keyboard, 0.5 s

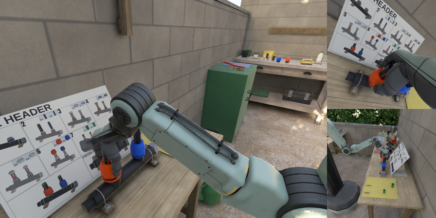R -151 365 380, 0 100 0, -66 0 75, 51, tips 19 19 149, 31 90 150, 9 90 150, -13 52 68. Base. Camera 475, 1 43 90, 100 -2 0

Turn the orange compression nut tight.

> d1 e39 x15
